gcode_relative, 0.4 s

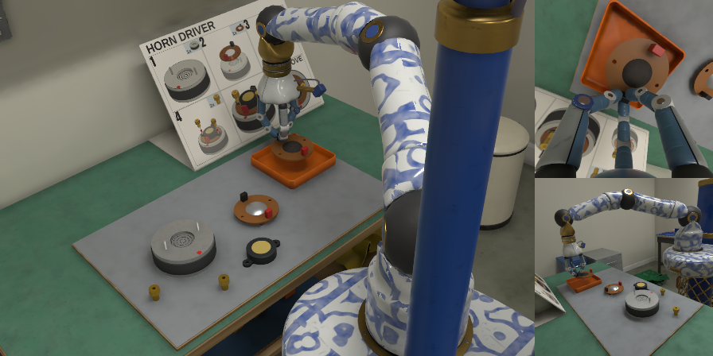R 618 -250 83, 0 0 -100, 0 100 0, 6, tips 0 -11 146, 10 5 147, -9 5 146. Base. Camera -289 537 834, 63 -51 -59, -66 -75 -5

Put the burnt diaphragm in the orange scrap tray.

G91 G1 X-3.0 Y-5.9 Z-10.1 A0.0 B0.0 C0.0 S0.0
